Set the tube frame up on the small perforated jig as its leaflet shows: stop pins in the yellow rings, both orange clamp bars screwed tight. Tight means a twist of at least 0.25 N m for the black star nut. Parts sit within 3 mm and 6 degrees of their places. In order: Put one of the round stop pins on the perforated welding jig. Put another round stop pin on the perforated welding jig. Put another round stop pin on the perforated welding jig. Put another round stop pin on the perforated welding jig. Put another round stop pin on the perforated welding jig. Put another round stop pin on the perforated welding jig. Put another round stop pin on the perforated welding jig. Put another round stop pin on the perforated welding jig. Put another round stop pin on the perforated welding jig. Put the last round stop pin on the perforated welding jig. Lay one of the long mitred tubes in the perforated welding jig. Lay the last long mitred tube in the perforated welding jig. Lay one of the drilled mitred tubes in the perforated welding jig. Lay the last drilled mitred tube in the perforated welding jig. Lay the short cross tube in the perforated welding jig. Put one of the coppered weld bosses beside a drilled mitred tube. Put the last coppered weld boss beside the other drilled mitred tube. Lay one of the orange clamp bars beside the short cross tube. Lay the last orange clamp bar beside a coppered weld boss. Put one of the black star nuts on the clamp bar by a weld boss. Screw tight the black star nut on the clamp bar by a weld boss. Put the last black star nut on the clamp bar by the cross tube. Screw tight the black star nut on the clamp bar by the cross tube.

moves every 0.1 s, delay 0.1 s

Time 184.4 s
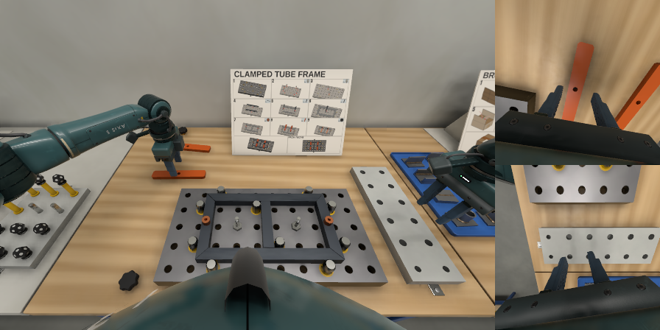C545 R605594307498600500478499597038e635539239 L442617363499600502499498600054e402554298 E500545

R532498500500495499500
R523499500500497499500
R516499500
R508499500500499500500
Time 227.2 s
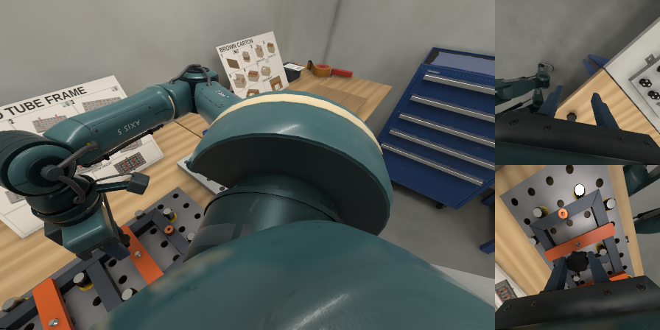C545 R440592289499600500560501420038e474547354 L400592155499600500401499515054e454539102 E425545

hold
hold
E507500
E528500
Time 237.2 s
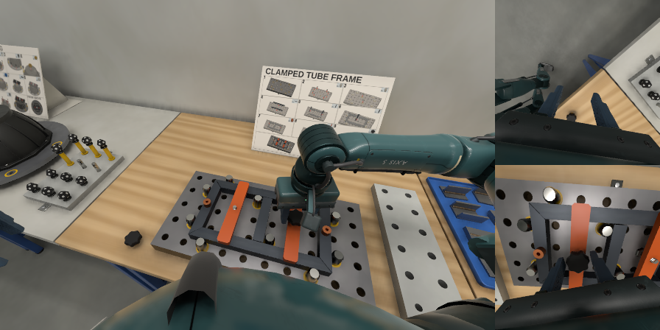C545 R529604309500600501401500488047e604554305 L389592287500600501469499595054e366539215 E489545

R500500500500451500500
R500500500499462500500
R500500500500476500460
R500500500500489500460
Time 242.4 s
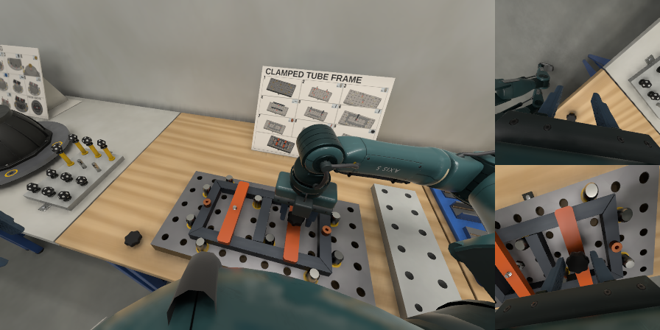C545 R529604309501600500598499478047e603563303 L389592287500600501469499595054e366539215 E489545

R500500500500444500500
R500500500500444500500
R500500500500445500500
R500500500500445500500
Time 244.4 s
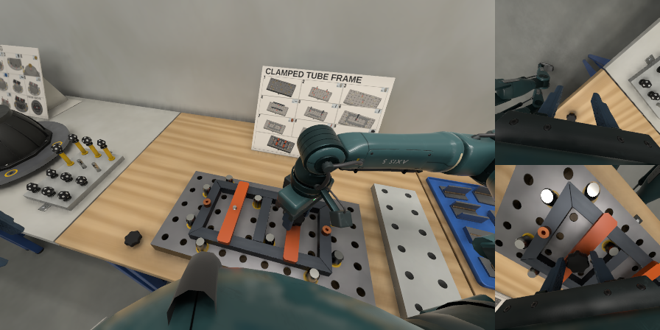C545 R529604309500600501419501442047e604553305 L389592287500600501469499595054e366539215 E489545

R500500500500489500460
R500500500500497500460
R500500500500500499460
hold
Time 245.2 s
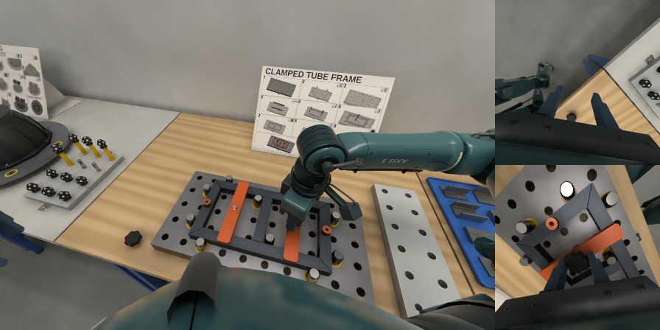C545 R529604309500600501437501422039e604552305 L389592287500600501469499595054e366539215 E489545

R500500500500545500500
R500500500500553500500
R500500500500555500500
R500500500500555500500
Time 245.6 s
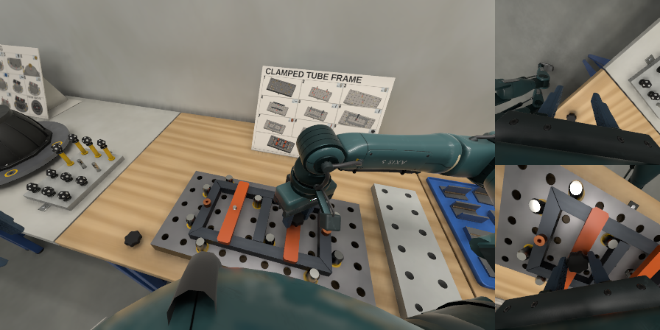C545 R529604309501600501404501471039e604554305 L389592287500600501469499595054e366539215 E489545

R500500500500555500500
R500500500500556500500e499501500
R500500501500556500500
R500500501500555500500
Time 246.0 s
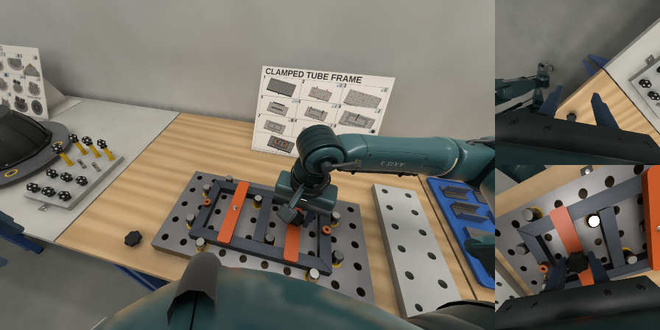C545 R529605309501600500409500541039e603556305 L389592287500600501469499595054e366539215 E489545

R500500501500556500500
R500500500501556500500
R500500500501556500500
R500500500500555500500
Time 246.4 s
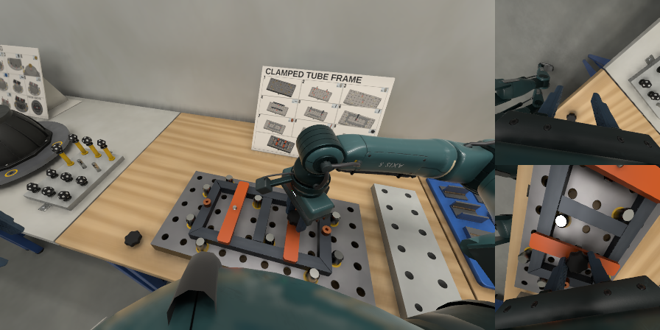C545 R529605309501600500477500597039e603558304 L389592287500600501469499595054e366539215 E489545

R500500501500556500500
R500500501501555500500e501500500
R500500501501556500500
R500500501500556500500
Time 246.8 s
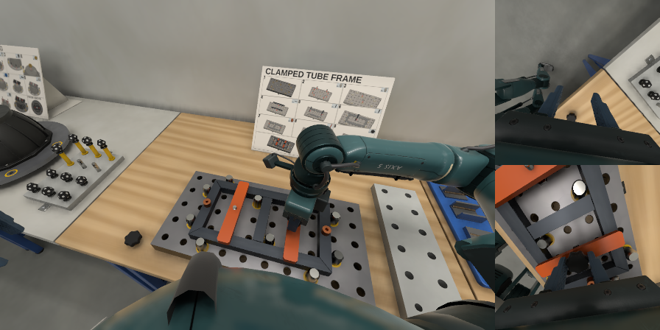C545 R529605309501600500555500583039e603559304 L389592287500600501469499595054e366539215 E489545

R500500501501556500500
R500500501501555500500
R500500501500555500500
R500500501500555500500
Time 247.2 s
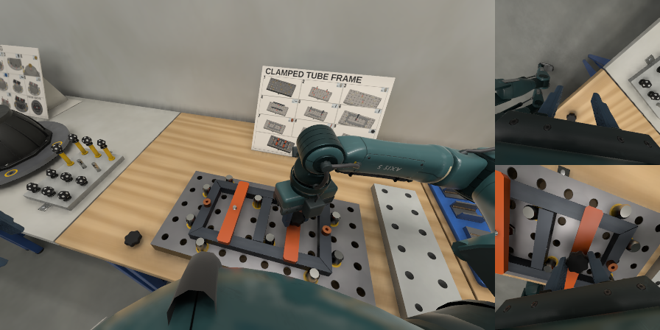C545 R529605309500600500599500517039e603561303 L389592287500600501469499595054e366539215 E489545

R500500501501555500500
R500500501501555500500
R500500501500556500500
R500500501500550500500
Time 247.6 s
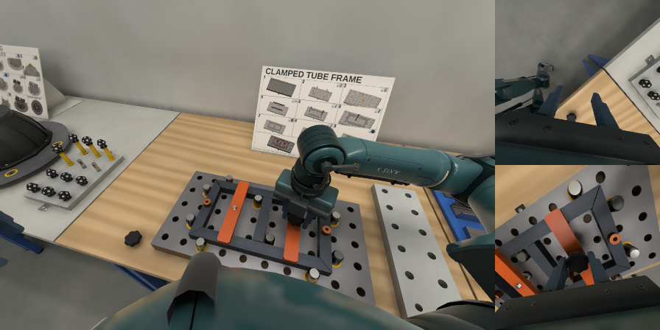C545 R529605309500600500580500440039e602564302 L389592287500600501469499595054e366539215 E489545

R500500501500539500500e500500500
R500499501500524500500
R500499501500511500500
hold
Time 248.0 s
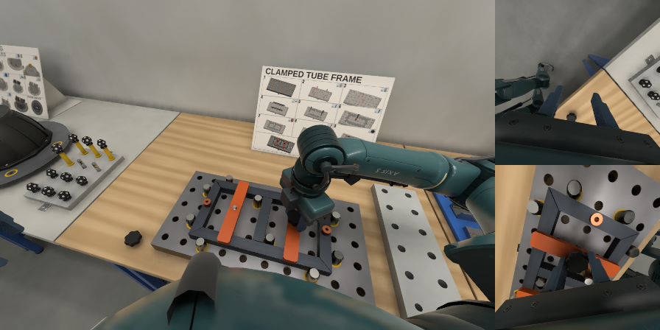C545 R529605309500600500534500406039e602565302 L389592287500600501469499595054e366539215 E489545

hold
R500499501500500500510
R500499501500499500509
R500500500500499500500
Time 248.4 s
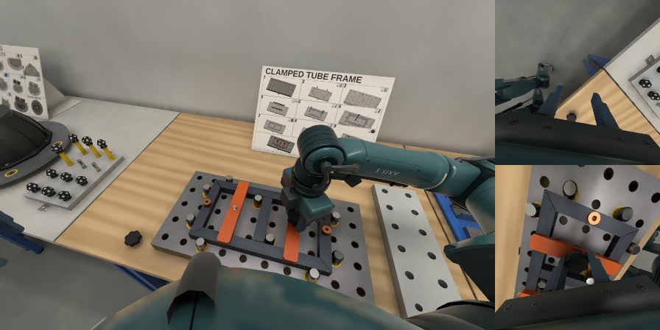C545 R529605309500600500531500405041e602565302 L389592287500600501469499595054e366539215 E489545

hold
R500500499500498500500
R500500500500488500500
R500500500500476500500
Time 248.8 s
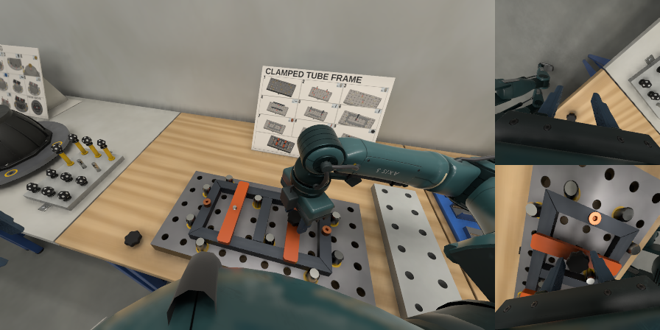C545 R529605309500600500533500405048e602565302 L389592287500600501469499595054e366539215 E489545

R500500500500462500500
R500500500500451500500
R500500500500445500500
R500500500500445500500
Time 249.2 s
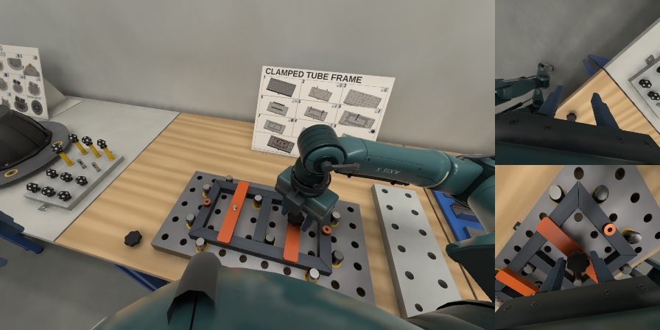C545 R529605309500600500575500434048e602564302 L389592287500600501469499595054e366539215 E489545

R500500500500445500500
R500500500501445500500
R500500500501445500500
R500500500500445500500
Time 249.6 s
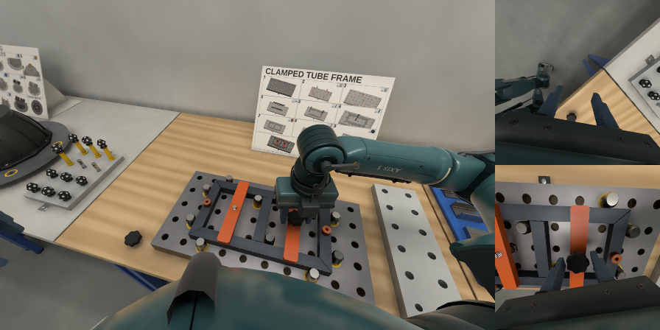C545 R529605309500600500600500510048e603562303 L389592287500600501469499595054e366539215 E489545

R500500500500444499500
R500500500500444500500e501492502
R500500500500445500500
R501500500500444500500
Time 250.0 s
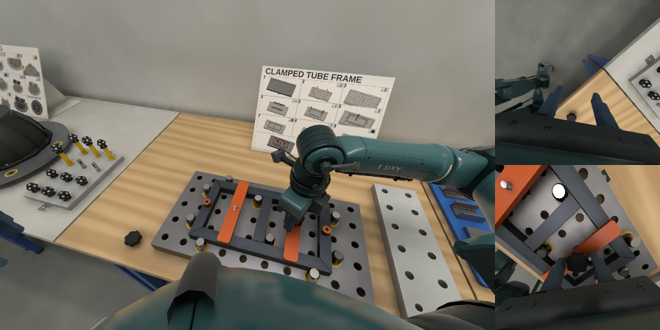C545 R529605309500600501561499579048e603560304 L389592287500600501469499595054e366539215 E489545

R500500500500444500500
R500500500500445500500
R500500500500445500500
R500500500500445500500
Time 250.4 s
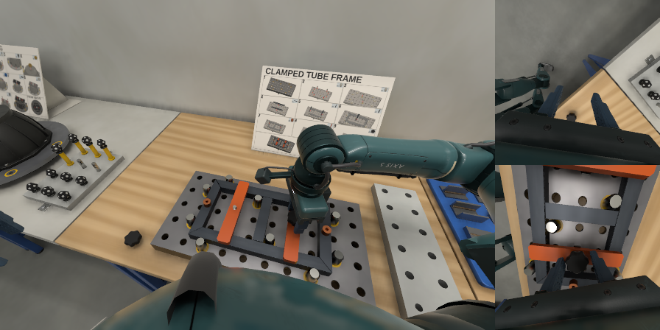C545 R529605309500600501484499599048e603558304 L389592287500600501469499595054e366539215 E489545

R500500500500444500500
R500500500500445500500
R500500500500445499500e500494502
R500500500500444499500
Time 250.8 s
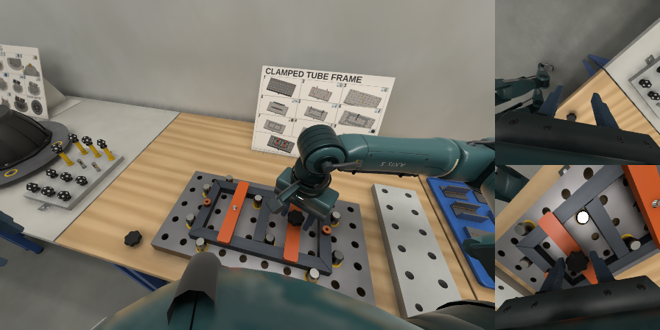C545 R529605309500600501417500556048e604556304 L389592287500600501469499595054e366539215 E489545

R500500500500444500500
R500500499500445500500
R500500500500445500500
R500500500500446500500
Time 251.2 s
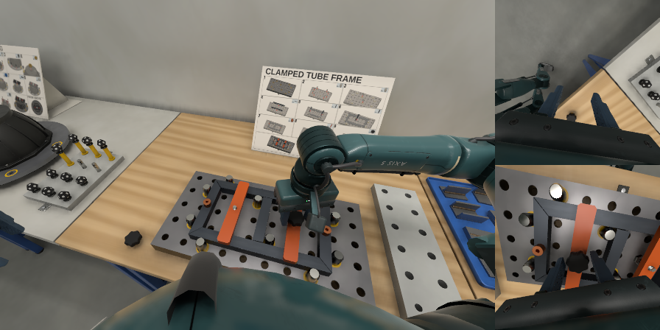C545 R529605309500600501401500488048e604554305 L389592287500600501469499595054e366539215 E489545

R500500500500457500500
R500500500500468500460
R500500500500483499460
R500500500500494499460
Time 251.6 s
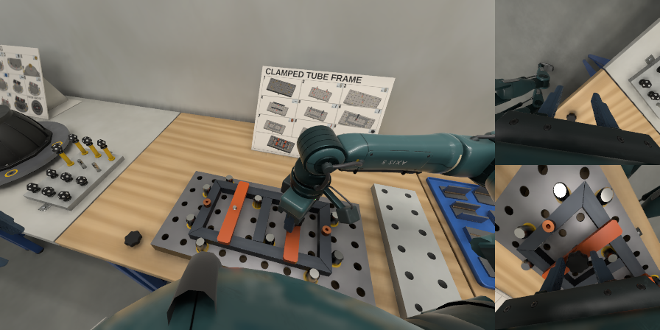C545 R529605309500600501436500423048e604553305 L389592287500600501469499595054e366539215 E489545

R500500500500499500460
R500500500500502500500
R500500500500512500500e502498500
R500500500500524500500
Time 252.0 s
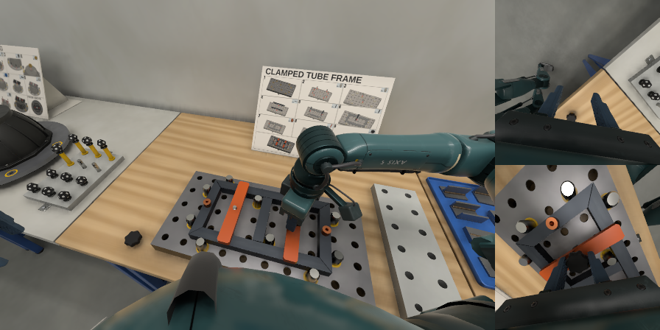C545 R529605309501600501440501420039e604553305 L389592287500600501469499595054e366539215 E489545

R500500500500538500500
R500500500500549500500
R500500500500554500500
R500500500500556500500
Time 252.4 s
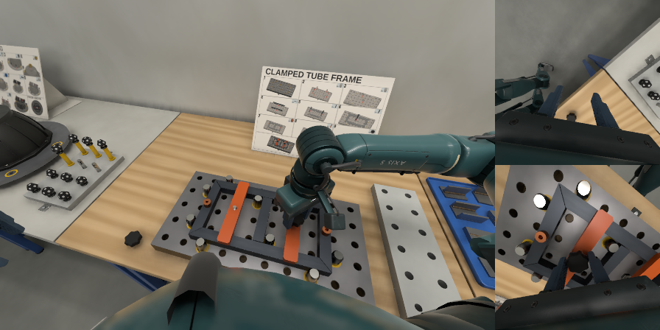C545 R529605309501600500408501461039e604554305 L389592287500600501469499595054e366539215 E489545

R500500500500556500500e500501500
R500500500500555500500
R500500500501556500500
R500500500501556500500
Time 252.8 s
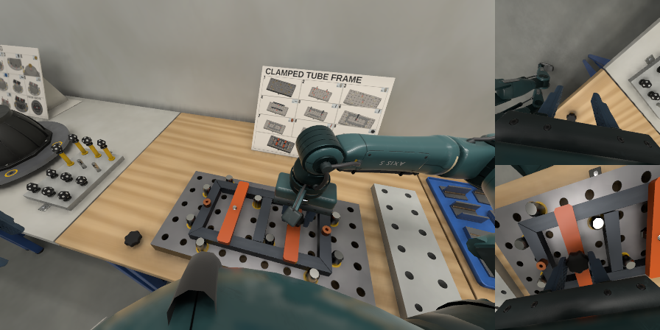C545 R529605309501600500408501540039e603555305 L389592287500600501469499595054e366539215 E489545

R500500501501555500500
R500500501501555500500
R500500501501555500500
R500500501501556500500
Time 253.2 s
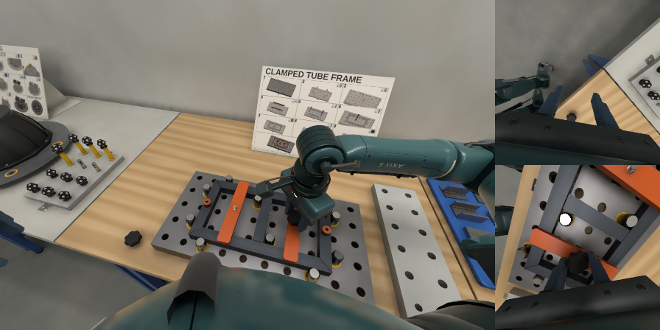C545 R529605309501600500466500594039e603558304 L389592287500600501469499595054e366539215 E489545

R500500500501555500500e501503499
R500500500501555500500
R500500501501556500500
R500500501501556500500
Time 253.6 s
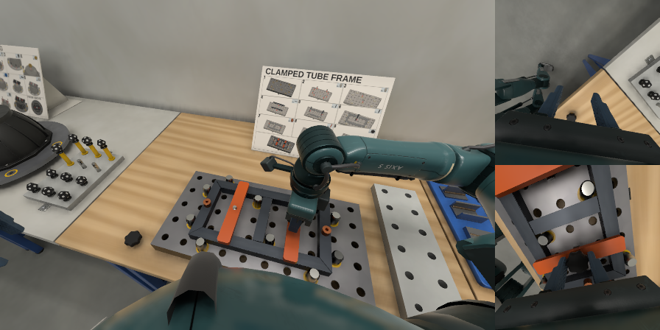C545 R529605309500600500546500589039e603559303 L389592287500600501469499595054e366539215 E489545

R500500501500555500500
R500500501500556500500e500503499
R500500501500556500500
R500500501500556500500
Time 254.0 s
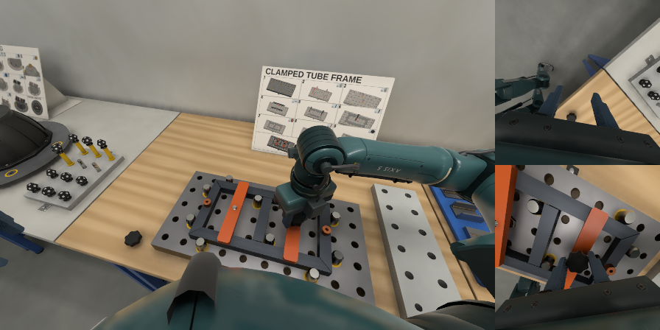C545 R529605309500600500596500527039e603562303 L389592287500600501469499595054e366539215 E489545

R500500501500556500500
R500500501500556500500
R500499501500555500500
R500499501500553500500e499503500
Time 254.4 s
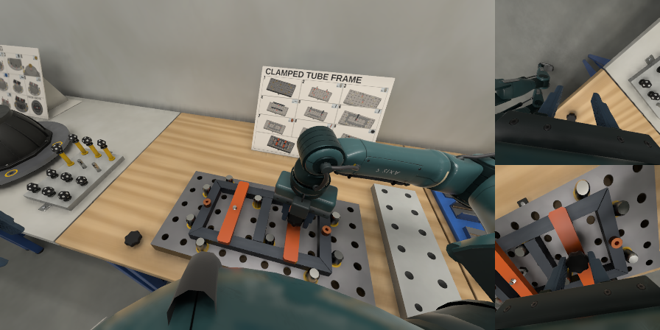C545 R529605309500600500586500448039e603564302 L389592287500600501469499595054e366539215 E489545

R500499501500544500500
R500499501500533500500
R500499501500518500500
hold
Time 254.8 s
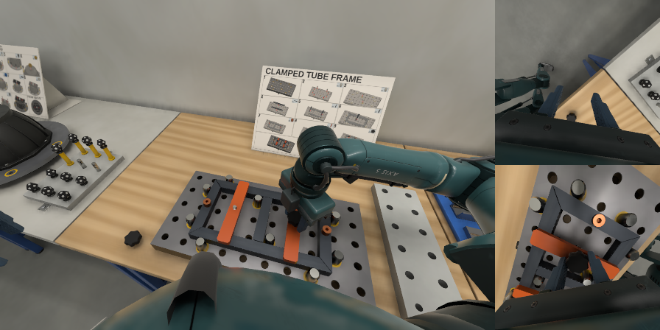C545 R529605309500600500537500407039e602566302 L389592287500600501469499595054e366539215 E489545

hold
R500499501500500500510
R500499501500500500508
hold
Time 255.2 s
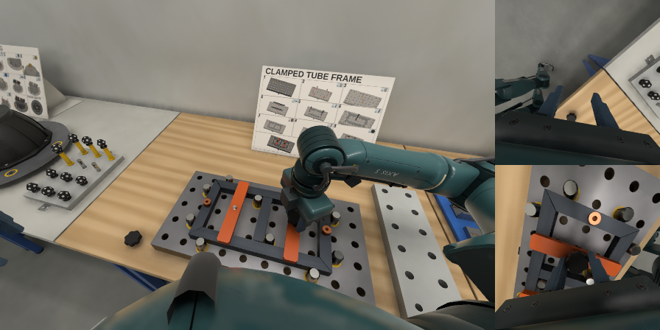C545 R529605309500600501532500405041e602566302 L389592287500600501469499595054e366539215 E489545

hold
R500501499500497500500
R500501499500488500500
R500500500500477500500
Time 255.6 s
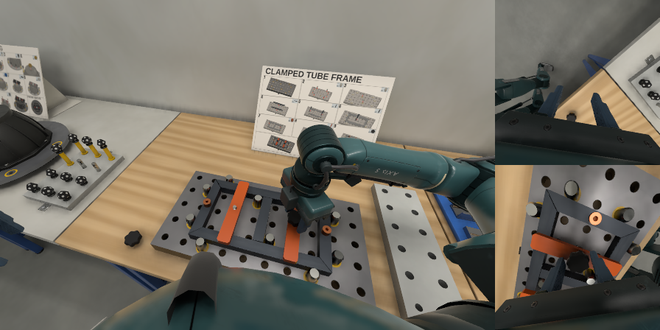C545 R529605309500600501533500406047e602566302 L389592287500600501469499595054e366539215 E489545

R500500500500462500500
R500500500500451500500
R500500500500445500500
R500500500500444500500
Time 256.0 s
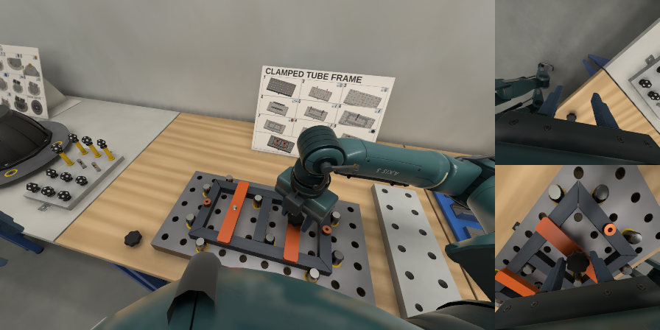C545 R529605309500600500575500434047e602564302 L389592287500600501469499595054e366539215 E489545

R500500500500445500500
R500499500500445500500
R500500500500444500500e501491502
R500500500500445500500
